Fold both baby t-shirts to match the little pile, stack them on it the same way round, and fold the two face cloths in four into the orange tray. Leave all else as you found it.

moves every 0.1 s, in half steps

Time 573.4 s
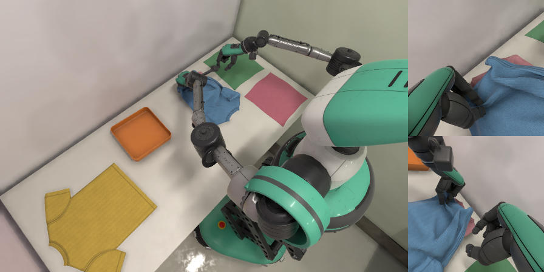C562 R539712453483598491404486525011t515529624i515564626m506544574r490540566l479539559e648660421 L500733440511599509558501419000t515468624i518454624m506455563r490457556l478458551e515666333

L499496501503500503500
L499492501504500504500
L501486501504502504500
L503480503504502504500
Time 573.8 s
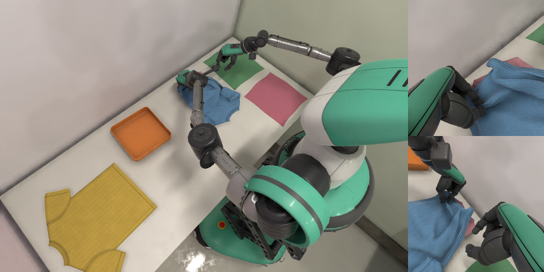C562 R538712453483598491404486525011t515529624i515564626m506544574r490540566l479539559e648660421 L500731440508599512557505418000t515468624i517454624m506455563r490457556l478458551e513666331

L506480503504502504500
L506484506503502506500
L506488508504502507500
L510490513
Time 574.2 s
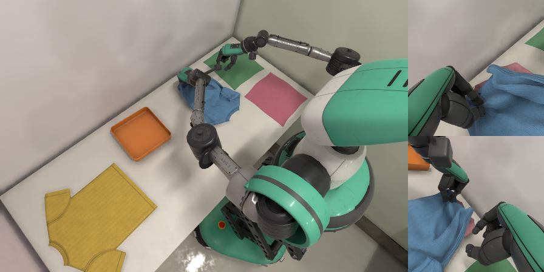C562 R538712453483598491404486525011t515529624i515564626m506544574r490540566l479539559e648660421 L501728442504599514556510418000t515468624i517454624m506455563r490457556l478458551e512665331

L513492512504500504500
L514494514504502507500
L514496517504502507500
L514496517504502507500
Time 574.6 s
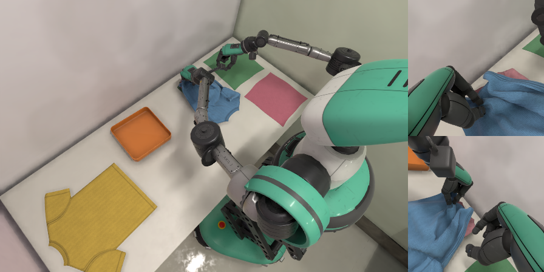C562 R538712453483598491404486525011t515529624i515564626m506544574r490540566l479539559e648660421 L504727445500599517555514418000t515468624i517454624m506455563r490457556l478458551e515665333

L513498515504500507500
L512502514504500507500
L509508511504500504500
L507512510504500504500
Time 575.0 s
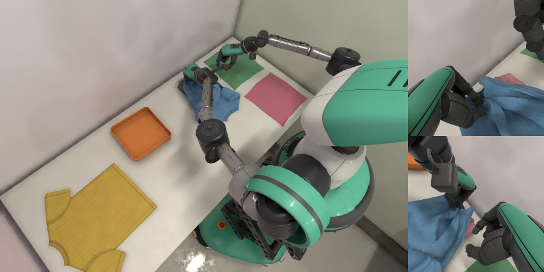C562 R538712453483598491404486525011t515529624i515564626m506544574r490540566l479539559e648660421 L506728448496598519554518418000t515468624i517454624m506455563r490457556l478458551e519665335

L506514508504500504500
L506512506
L503510503503500503500
L501506501
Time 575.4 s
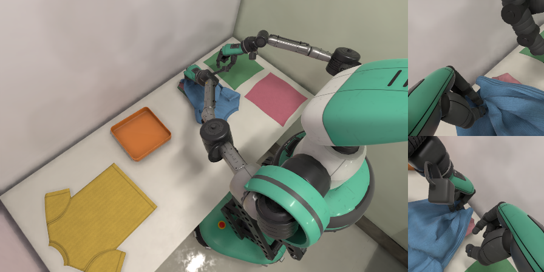C562 R538712453483598491404486525011t515529624i515564626m506544574r490540566l479539559e648660421 L506731449494598521554521418000t515468624i517454624m506455563r490457556l478458551e522666336

hold
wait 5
Lt503476491i504519489m500500502r500501502l500501501
Lt501492498i500498499m500502507r500504504l501502503
Lt500506500i498484501m500500508r500502508l501503508
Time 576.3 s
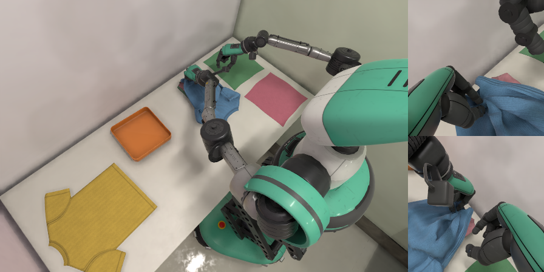C562 R538712453483598491404486525011t515529624i515564626m506544574r490540566l479539559e648660421 L506731449494598521554521418000t515466624i517450624m506456567r490459559l478460553e522666336

Lt500509501i498479501m500500506r500501505
Lt501512501i498477500m500500503r500500503
Lt500506501i499489501m500500502r500500502
Lt500502500i499497500m500500502r500500502l500500501
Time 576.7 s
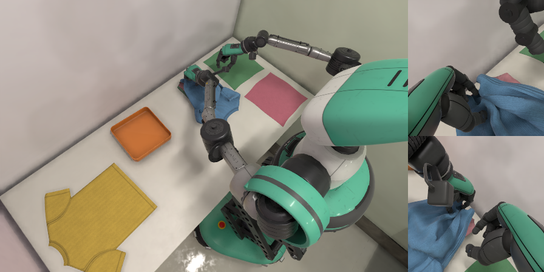C562 R538712453483598491404486525011t515529624i515564626m506544574r490540566l479539559e648660421 L506731449494598521554521418019t515476625i515429625m506456572r490460564l479461559e522666336

Lt500499500i500502501m500500502r500500502
Li500502500r500500502
Lm500500502
Lm500500501
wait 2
L500498500
L500490500
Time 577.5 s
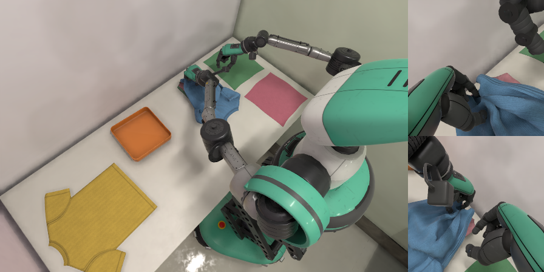C562 R538712453483598491404486525011t515529624i515564626m506544574r490540566l479539559e648660421 L506731449494598521554521418017t515475624i515431625m506456574r490460566l478461559e522666336

L500480497499498499500
L498470493497498497500
L497464492497500497500
L494466483497506497500
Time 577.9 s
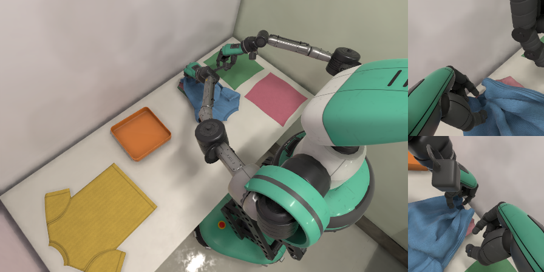C562 R538712453483598491404486525011t515529624i515564626m506544574r490540566l479539559e648660421 L506724448495598520554519418017t515475624i515431625m506456574r490460566l478461559e518665335

L494468475496510496500e447486474
L489472465496512496500
L489472459496514496500
L488476452496514496500
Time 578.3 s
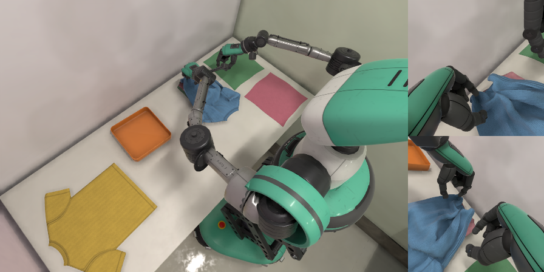C562 R538712453483598491404486525011t515529624i515564626m506544574r490540566l479539559e648660421 L505719441499598518547516413016t515475624i515431625m506456574r490460566l478461559e507663328

L488476446496514496500
L486482442494512494500
L488486441494512494500
L489490442497514494500
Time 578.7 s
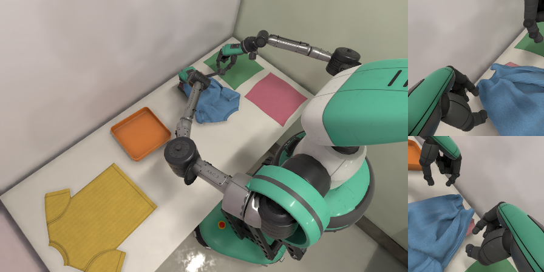C562 R538712453483598491404486525011t515529624i515564626m506544574r490540566l479539559e648660421 L503715429503599515540513409016t515475624i515431625m506456574r490460566l478461559e496662317

L490492444496514496500
L491496446496512496500e467490454
L493498449494510497500
L495500448494510497500
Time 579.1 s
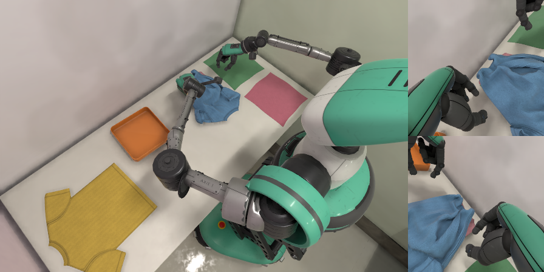C562 R538712453483598491404486525011t515529624i515564626m506544574r490540566l479539559e648660421 L501714418506599512533510406016t515475624i515431625m506456574r490460566l478461559e489661307

L498502448494510497500
L498500448496510499500
L499500449496510499500
L500500448496510499500
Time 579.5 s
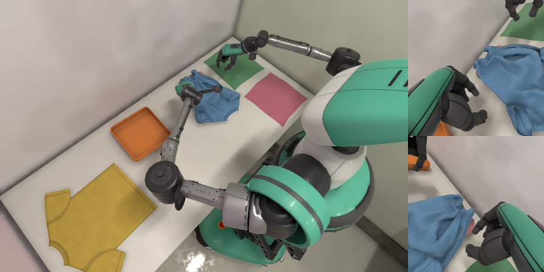C562 R538712453483598491404486525011t515529624i515564626m506544574r490540566l479539559e648660421 L501714407508599509526507404016t515475624i515431625m506456574r490460566l478461559e485660298

L500500448496510499500
L501500450496508499500
L501500453497508497500
L501500462497506497500
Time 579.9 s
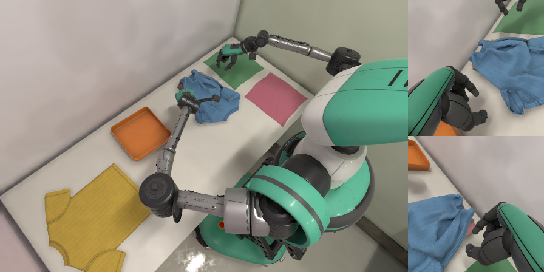C562 R538712453483598491404486525011t515529624i515564626m506544574r490540566l479539559e648660421 L502714397509599507520505402016t515475624i515431625m506456574r490460566l478461559e483659289

L502500472496506499500
L501500484
hold
hold
L500498500
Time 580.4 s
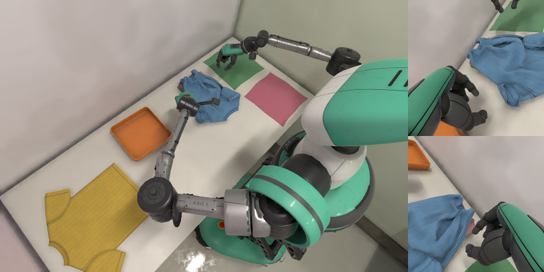C562 R538712453483598491404486525011t515529624i515564626m506544574r490540566l479539559e648660421 L502714394510599505518503402016t515475624i515431625m506456574r490460566l478461559e482659286

Rt500499500i500502500 Lt500502500i500498500
R503502494499502499500t500496500i500505500 L503500500500506500500t500508500i500493500
R507506490499504499500 L507504501500512500500t500510500i500490500
R512510484500506497500 L513506501500518500500e497492506
R517512483500510497500 L516506501500524503500i500496500
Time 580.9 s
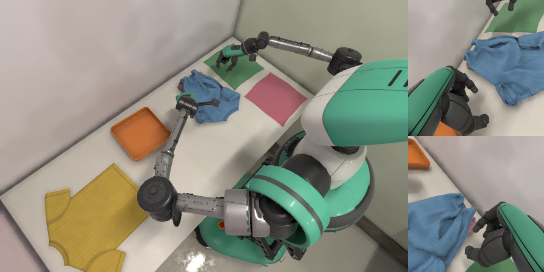C562 R540713451484598491405487527016t515525624i515569626m506544574r490540566l479539559e650660421 L503715395510599504511503401030t515484625i515422625m506456574r490460566l478461559e482658286

R518516478499512496500 L516506501500528503500t500502500
R519518477499512496500 L517508503499532501500
R518518476499512496500 L517510503499534501500
R517518477499512496500 L517510503499534501500
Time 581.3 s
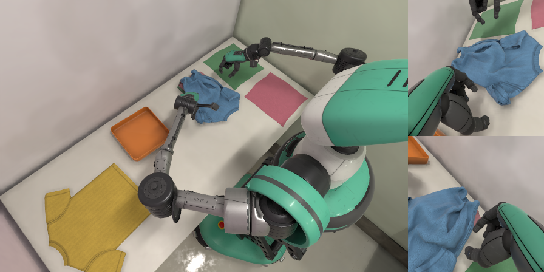C562 R544717447486599491407490536017t515525624i515569626m506544574r490540566l479539559e654659420 L507717395509600501489502401032t515485625i515421625m506456574r490460566l478461559e482658289

R517518477497512494500 L516512504499534501500
R517518480497514494500 L514512505499532501500
R517520480497514494500 L516512507499532501500
R514520480499512496500 L514512505499534501500
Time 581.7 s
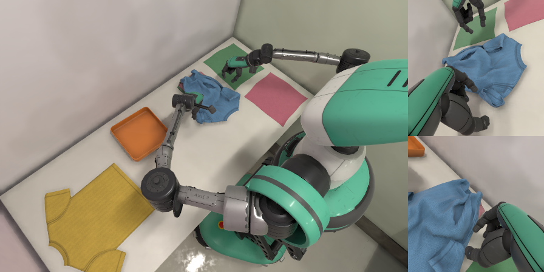C562 R547720443489599491411494545017t515525624i515569626m506544574r490540566l479539559e657659419 L510720396507600498467501406032t515485625i515421625m506456574r490460566l478461559e484660293

R512518481499510496500 L514512505501534501500
R511518483499510496500 L513512507501534501500
R511518486499510496500 L513512507500534500500
R511520486500508497500 L513512507500534500500e516506532
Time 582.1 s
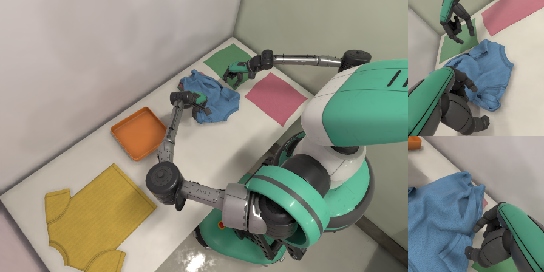C562 R550724440491599491414497551017t515525624i515569626m506544574r490540566l479539559e658659418 L512722397506600497445500417032t515485625i515421625m506456574r490460566l478461559e486662298

R510520484500508497500 L511512508500534500500e516504532
R508518486500508497500 L511512508500532500500
R508518486499508496500 L510514507500530500500
R507516490499508496500 L507510507500528500500
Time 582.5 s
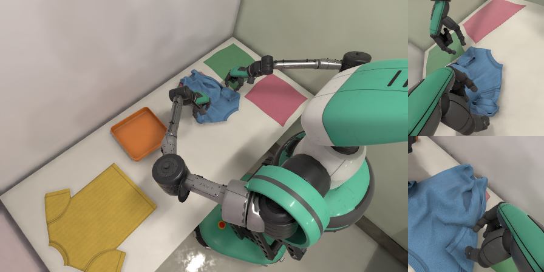C562 R552728437492599491417498556017t515525624i515569626m506544574r490540566l479539559e659660417 L515725399505600495427501432032t515485625i515421625m506456574r490460566l478461559e490664305

R506514491500506497500 L506508506500524500500
R503510494500504497500 L507508504500518500500
R501506496
L501500501500504500500
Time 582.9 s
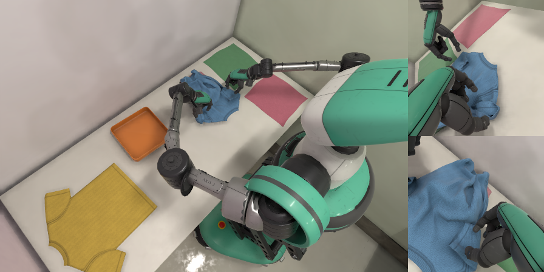C562 R553730436494599491419500559017t515525624i515569626m506544574r490540566l479539559e658661417 L516727400505600495419501442032t515485625i515421625m506456574r490460566l478461559e492665309

hold
hold
R499502501500502500500 L496504499500502500500t500497500i500502500
R499506501500504500500 L490508499500506500500t500492500i500508500
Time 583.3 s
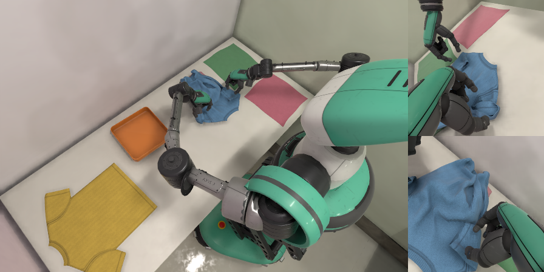C562 R553731436494599491419500559017t515525624i515569626m506544574r490540566l479539559e658661417 L515727400505600495418501443031t515485625i515421626m506456574r490460566l478461559e493665310

R497512503500506500500 L486512500499512501500t500487500i500512500
R497516506500506500500 L484514502500516503500t500495500i500506500
R497518506500508500500 L486518500501518501500t501491498i501508498m500500499r500500499l500500499
R497518506501508501500 L489520500500518500500t500499500i500503500m499500500r500500499l501500500
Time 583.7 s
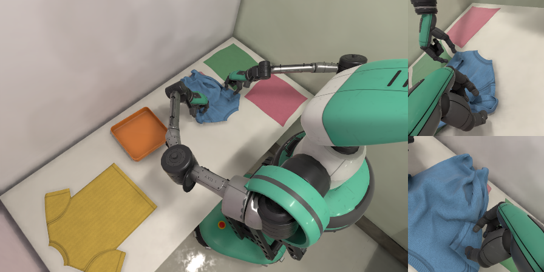C562 R552734437493599491422500563017t515525624i515569626m506544574r490540566l479539559e657663417 L512730400503600494413500451017t515475624i515431625m506456574r490460566l478461559e495666313

R499518501501506501500 L494522500500512500500t500497499i500504499r500500499
R500518500 L499522499500506500500t500489497i501512497m500500498r500500498l500499499
R500516500501502499500 L499526499t500500501i500501500m500500501r500500501l500500501
R500516500 L500526500t500497500i500503500m501500500r500500501l500499500
